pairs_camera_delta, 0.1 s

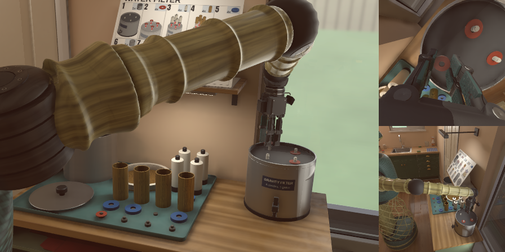R 264 41 1298, -4 96 29, 23 29 -93, 30. Base. Camera 631, 3 -95 -30

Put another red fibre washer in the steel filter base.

position x=+1 y=+2 z=+2 grip=-6 | base forward=+0 left=+0 turn_left=+0.0
